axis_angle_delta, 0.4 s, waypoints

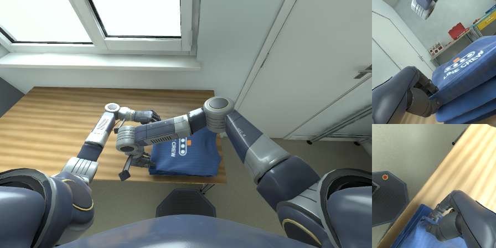R 271 169 894, -1 -55 -84, 1 84 -55, 4, tips 14 31 125, 21 49 125, 7 50 125, -12 48 121, -27 49 109. L 486 157 897, 0 -57 -82, 1 82 -57, 2, tips 15 -34 124, 22 -51 126, 1 -51 127, -13 -49 123, -27 -48 109. Base. Head 0 56. Camera 105 2 1487, 56 0 -83, 0 -100 0

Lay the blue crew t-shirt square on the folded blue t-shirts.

right position: -0.1 0.2 -0.3; rotation: -1.00 0.04 0.01 2.8; gripper: 0.0; thumb: 0.5 4.2 -2.0; index: -0.2 -2.1 -1.0; middle: -0.3 -1.0 -0.5; ring: 0.1 -0.4 -0.2; little: 0.0 0.0 0.0
left position: -0.1 0.3 -0.3; rotation: -1.00 0.03 -0.01 4.3; gripper: 0.0; thumb: 0.5 -3.8 -1.9; index: -0.4 2.4 -1.2; middle: 0.4 1.3 -0.7; ring: 0.1 0.2 -0.1; little: 0.0 0.0 0.0
base: 0.0 0.0 0.0
